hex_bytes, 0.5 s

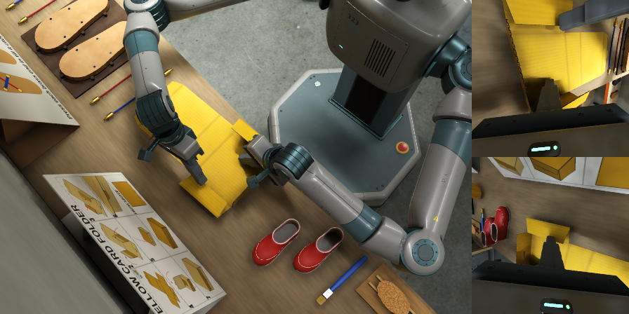R -82 1365 476, 35 88 -31, -65 47 59, 0. L 30 1398 545, -40 84 37, -63 -54 56, 0. Base. Camera 1414, 0 93 37, 100 -1 0

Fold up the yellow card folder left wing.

5107B775B800800800FFF7FE8097FA800800800FFF800800800
